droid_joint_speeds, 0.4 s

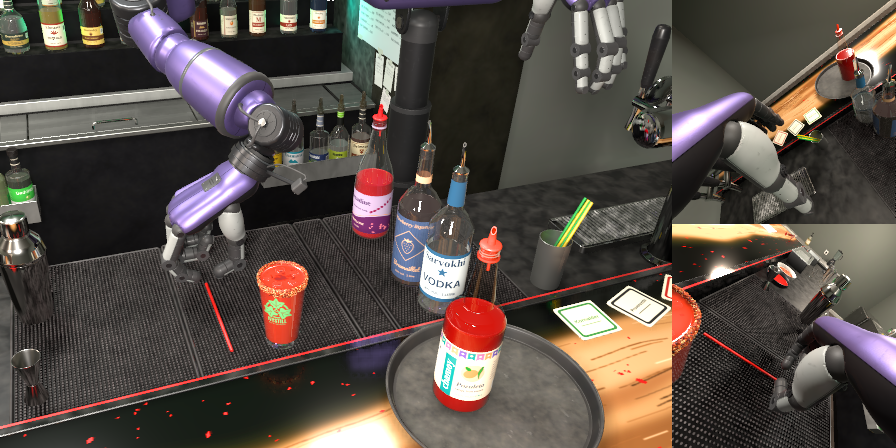R joints 46 69 -63 98 39 -95 120, 641 -785 42, 0 -2 -100, 0 -100 2, 9, tips 29 57 196, 30 108 198, 10 76 129, -17 70 115, -37 68 105. L joints 100 15 -83 110 -116 98 -88, 663 -41 427, 0 0 -100, -100 0 0, 168, tips 26 18 216, 37 -182 218, 7 -183 219, -22 -184 213, -49 -181 180. Torso joints 786. Camera 1722 -982 865, -77 34 -54, 37 93 5

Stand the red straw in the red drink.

[0.00, -0.01, 0.00, 0.00, 0.00, -0.01, 0.00, 0.95, 0.000, 0.000, 0.000, 0.003, 0.000, 0.001, 0.000, 0.000, 0.000, 0.000, 0.000, 0.000, 0.000, 0.000, 0.000, 0.00, 0.00, 0.00, 0.00, 0.00, 0.00, 0.00, 0.00, 0.000, 0.000, 0.000, 0.000, 0.000, 0.000, 0.000, 0.000, 0.000, 0.000, 0.000, 0.000, 0.000, 0.000, 0.000, 0.000]
